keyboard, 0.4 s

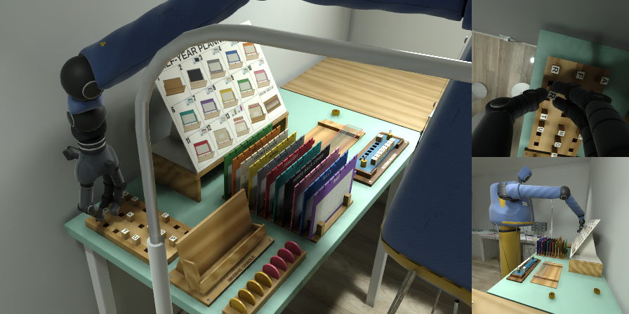R -319 782 941, 0 100 0, 47 0 88, 7, tips 0 -16 176, 15 12 177, -15 14 178. Base. Camera 856, 0 56 83, 100 0 0

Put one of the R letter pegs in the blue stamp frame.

> d82 r42 w15 k1 e27 j1 x7 thumb 0 1 0 middle 0 -1 0
